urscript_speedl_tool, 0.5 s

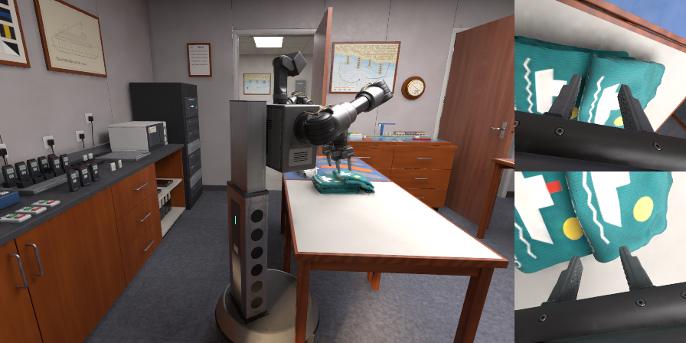R 478 373 1380, 25 97 6, 97 -25 4, 50. L 470 373 1533, 25 97 -4, 97 -25 6, 50. Base. Camera 509, 0 27 96, 100 0 0

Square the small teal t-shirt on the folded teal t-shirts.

speedl(in_tool([-0.004, -0.038, 0.058, 0.01, 0.02, 0.01]), a=5) # right
rq_move(140) # right
speedl(in_tool([0.004, -0.040, 0.054, 0.00, 0.00, -0.02]), a=5) # left
rq_move(140) # left
set_base([0.000, 0.000, 0.000])
